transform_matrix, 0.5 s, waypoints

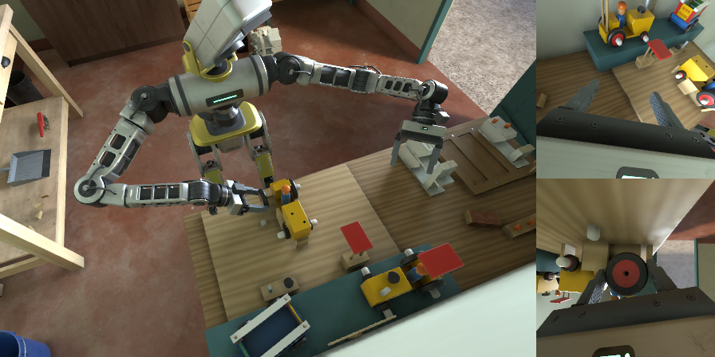R 370 10 86, 13 82 -55, -97 -1 -24, 70. L 493 436 218, 62 -48 -62, -61 -79 0, 90. Base. Camera 809 -86 918, -52 15 -84, 34 94 -5
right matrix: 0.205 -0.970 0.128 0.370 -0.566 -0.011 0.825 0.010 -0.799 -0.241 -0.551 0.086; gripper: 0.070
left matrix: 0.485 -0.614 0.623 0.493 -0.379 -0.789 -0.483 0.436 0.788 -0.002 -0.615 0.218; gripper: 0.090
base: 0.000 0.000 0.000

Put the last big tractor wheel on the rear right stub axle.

right matrix: 0.205 -0.970 0.128 0.370 -0.566 -0.010 0.825 0.022 -0.799 -0.241 -0.551 0.086; gripper: 0.060
